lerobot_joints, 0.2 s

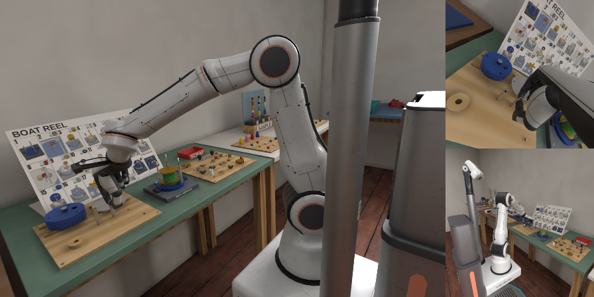R joints -35 7 109 -54 44 57, 595 281 41, 7 -1 -100, 100 -7 7, 0, tips 24 52 154, 26 80 156, 9 61 99, -14 57 88, -30 57 79. Torso joints 365. Base. Camera -160 533 426, 66 -69 -30, -74 -67 -8
{"j1.pos": -35.2, "j2.pos": 7.3, "j3.pos": 109.4, "j4.pos": -54.3, "j5.pos": 43.7, "j6.pos": 56.8, "grip.pos": 0, "thumb_x.pos": 24.1, "thumb_y.pos": 51.7, "thumb_z.pos": 153.7, "index_x.pos": 26.1, "index_y.pos": 79.6, "index_z.pos": 155.9, "middle_x.pos": 9.3, "middle_y.pos": 61.3, "middle_z.pos": 98.7, "ring_x.pos": -13.8, "ring_y.pos": 57.3, "ring_z.pos": 88.0, "little_x.pos": -29.8, "little_y.pos": 56.8, "little_z.pos": 79.2, "t1.pos": 364.7, "forward.pos": 0.0, "left.pos": 0.0, "turn_left.pos": 0.0}

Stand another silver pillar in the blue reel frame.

{"j1.pos": -35.2, "j2.pos": 7.3, "j3.pos": 109.4, "j4.pos": -54.3, "j5.pos": 43.7, "j6.pos": 56.7, "grip.pos": 0, "thumb_x.pos": 25.0, "thumb_y.pos": 57.2, "thumb_z.pos": 152.1, "index_x.pos": 26.8, "index_y.pos": 75.6, "index_z.pos": 153.4, "middle_x.pos": 9.3, "middle_y.pos": 61.1, "middle_z.pos": 94.8, "ring_x.pos": -13.8, "ring_y.pos": 58.2, "ring_z.pos": 84.0, "little_x.pos": -29.8, "little_y.pos": 57.8, "little_z.pos": 76.2, "t1.pos": 364.7, "forward.pos": -0.1, "left.pos": 0.1, "turn_left.pos": 0.0}
